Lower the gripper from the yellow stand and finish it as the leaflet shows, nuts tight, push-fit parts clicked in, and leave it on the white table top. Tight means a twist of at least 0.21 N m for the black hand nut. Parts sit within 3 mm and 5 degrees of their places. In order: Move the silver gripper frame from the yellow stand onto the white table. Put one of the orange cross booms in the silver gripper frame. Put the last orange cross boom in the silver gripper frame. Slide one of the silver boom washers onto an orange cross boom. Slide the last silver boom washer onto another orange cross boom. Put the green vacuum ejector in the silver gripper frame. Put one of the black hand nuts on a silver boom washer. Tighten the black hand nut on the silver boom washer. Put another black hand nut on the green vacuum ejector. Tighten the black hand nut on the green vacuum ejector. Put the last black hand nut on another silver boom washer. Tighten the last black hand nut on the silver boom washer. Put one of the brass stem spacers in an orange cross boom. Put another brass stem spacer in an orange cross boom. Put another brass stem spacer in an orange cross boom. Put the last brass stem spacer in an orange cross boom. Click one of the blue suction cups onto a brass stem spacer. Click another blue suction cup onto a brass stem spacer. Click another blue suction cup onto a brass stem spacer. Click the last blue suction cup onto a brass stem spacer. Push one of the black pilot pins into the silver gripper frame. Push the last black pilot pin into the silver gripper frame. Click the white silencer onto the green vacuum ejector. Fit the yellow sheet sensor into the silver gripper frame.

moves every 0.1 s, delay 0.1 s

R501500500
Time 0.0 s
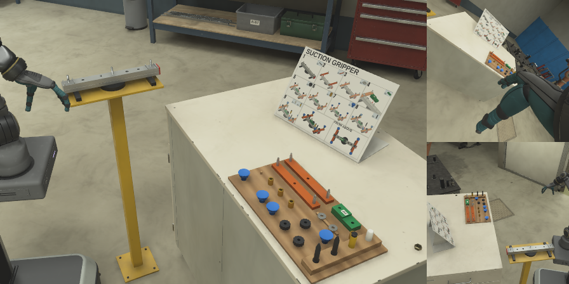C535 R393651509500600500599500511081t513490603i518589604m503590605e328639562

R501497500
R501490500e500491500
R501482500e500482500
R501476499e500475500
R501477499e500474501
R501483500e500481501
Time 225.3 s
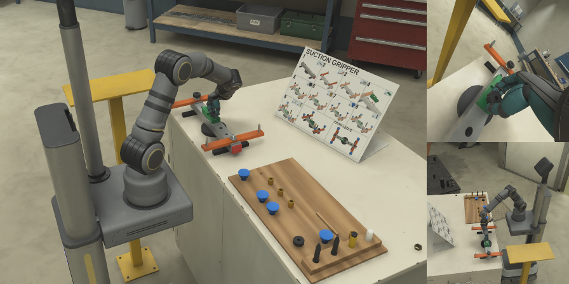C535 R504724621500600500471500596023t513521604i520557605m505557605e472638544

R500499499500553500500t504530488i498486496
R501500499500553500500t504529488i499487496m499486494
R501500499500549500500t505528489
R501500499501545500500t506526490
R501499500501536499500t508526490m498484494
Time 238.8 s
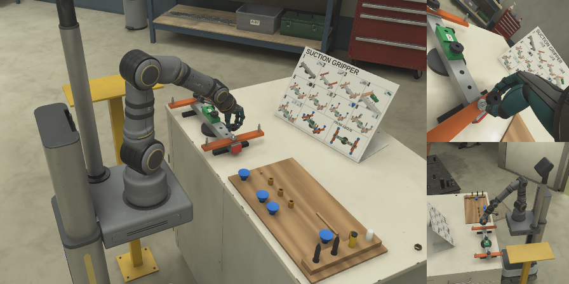C535 R521717586500600500569500572024t513520604i520557605m506557605e455629520

hold
hold
Rt503516496
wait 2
R501504500
R501508500
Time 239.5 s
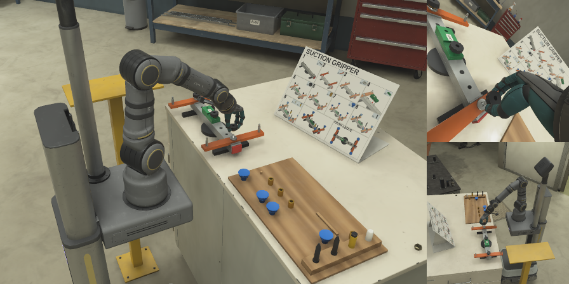C535 R521717586500600500569500572024t514520604i520557605m506556605e455629520

R501511500
R501511499
R501509499t500517496m499493498
R501508499
R501507500
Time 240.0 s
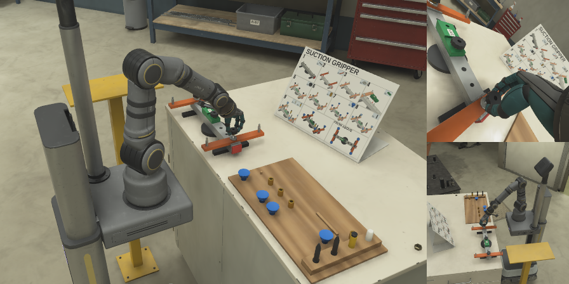C535 R521721586500600500569500572024t513520604i520557606m505557606e457630522

R501507500t501511497i499494498m500494498
R501505500
hold
Rm500495499
hold
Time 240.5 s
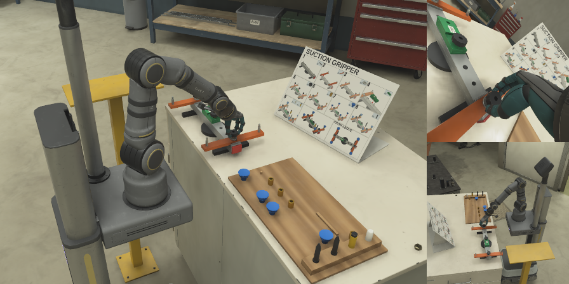C535 R521723586500600500569500572025t513519604i520557605m505556606e457630524

hold
R500500499500506500500
R500501499500513500500
R500501500500518501500
R501500500500520500500t501512498m500494498
R501500500500521500500t502514497i499493498m500493497
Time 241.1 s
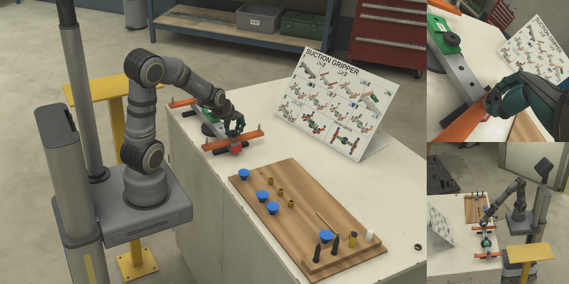C535 R521723586499600500581500559024t512520604i520557605m505557606e457630524

R501500499500521500500t503515496i499492498m500492497
R501500499500530500500t503516496
R501500499500545500500i499492498
R502500500500558499500
R502500500500564499500
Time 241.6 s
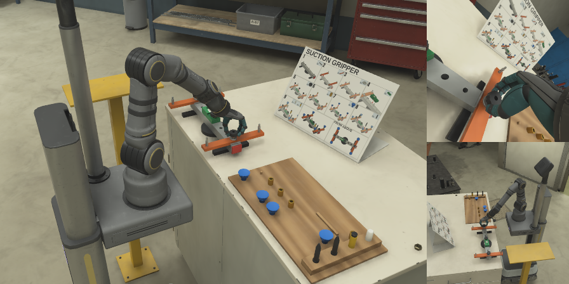C535 R521723586499600500600501510024t512520604i520557605m505556606e458631529

R501500500500566499500
R501500499500566500500e515517545
R501500499500566500500
R501500499500566501500
R500500499500566501500
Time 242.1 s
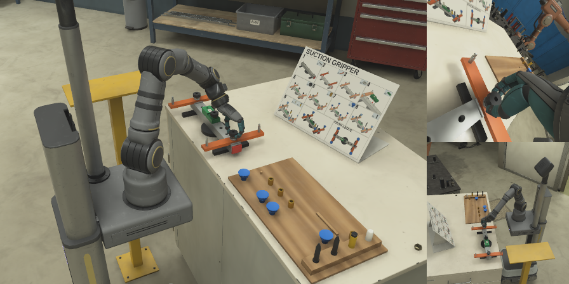C535 R521723586501600501564500423024t511519604i520556605m505556606e465638546

R500500499500566501500
R500500499500566501500t505517495
R501500499500566501500t504517496
R501500500500566501500t502508499i499497499m500497499
R501500499500566501500t499500500i499500500m500501500
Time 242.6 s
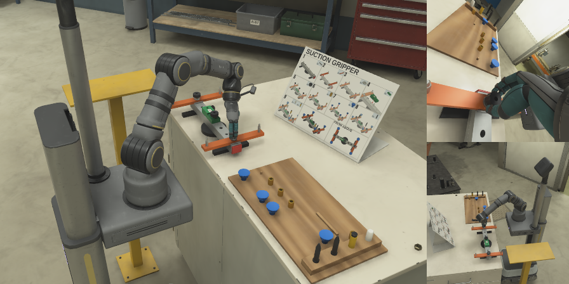C535 R521723586501600500471500404025t511519604i520556605m505556606e475649558

R501500500500539501500t500499500i500501500e513513506
R501500500501497501500t501498500i500502500m500501500
R500500500501460501500t501498500i500502500m500502500
R500500500501442501500t500497500i500503500m500503500
R501499500500436501500t501498500i500504500m500506499
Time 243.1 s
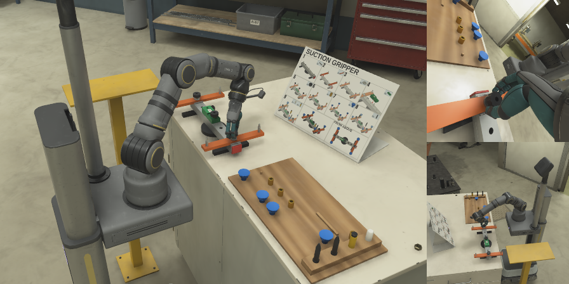C535 R521723586500600500475500403031t511516604i520559605m505560606e474649559

R501499500500435500500i500504500m500504499
R500499500500434500500t501500500
R500499500500434500500
R500499500500434500500
R500499500500435500500
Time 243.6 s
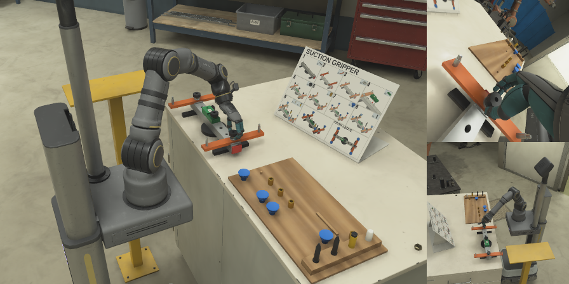C535 R521723586500600500566500425036t512515604i520563605m505564605e464637547

R500499500500435500500
R500500500500435500500
R500500500500435500500
R499500499501435500500
R499499499501445500500
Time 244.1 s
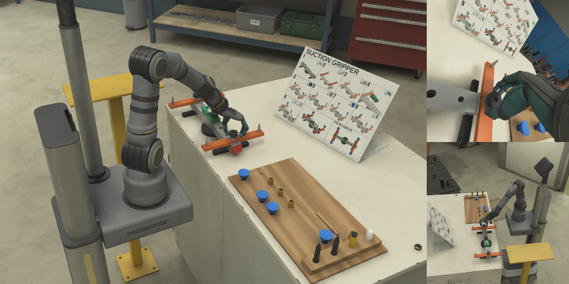C535 R521723586499600499599501513036t512515604i520563605m505564605e458630529

R500499499501459500500
R501499500501472500500
R502500500501478500500
R502500500501480500500
R502500499500480500500
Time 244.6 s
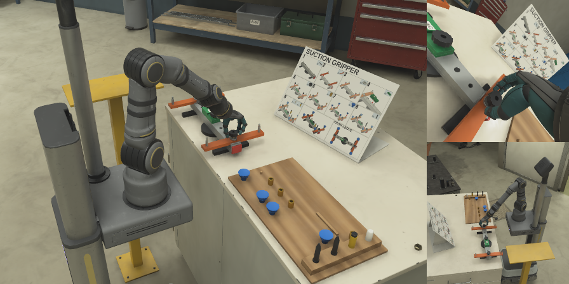C535 R521723586500600500581500558036t512515604i520563605m505564605e457630524

R502499499500480500500
R501499499500479500500
R501499500500478500500
R500499501500477500500
R500499501501477500500
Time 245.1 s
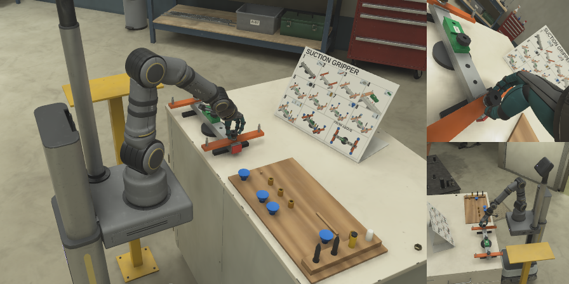C535 R521723586500600499560501580036t512515604i520563605m505564605e458630524

R500499501501477500500
R501499500501470500500
R501500500500457500500
R501500500501445500500
R501500500501438500500
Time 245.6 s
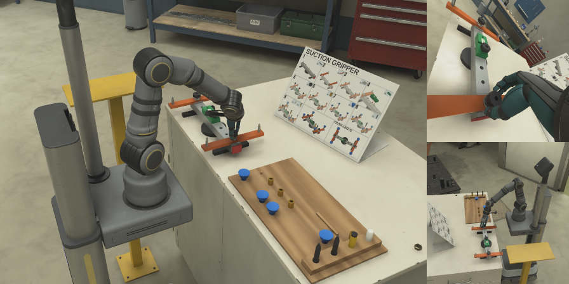C535 R521723586500600499512501599036t512515604i520563605m505564605e465632529

R500500499501435500500
R500500499500434500500e537522530
R500500498500441500500t501505500i500496500m500495500
R501500498500454501500
R500500498500470501500t500505500i500496500
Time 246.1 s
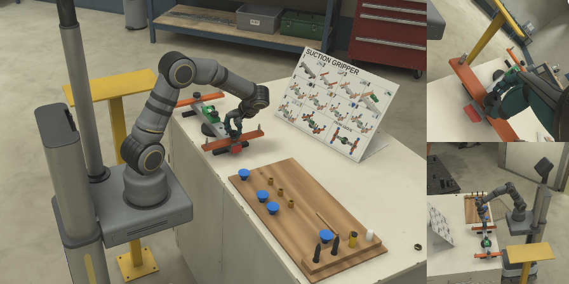C535 R521723586500600500429500571029t513518604i520560605m505560605e479640540

R500500499500484500500t500499500i500496500m500495500
Rt500501500i500499500m500499500
Rt500508498i500497499m500497499
Rt501516496i499495499m500496498
Rt501517496i499494499m500494498
R500499500500510500500i499493499m500493498
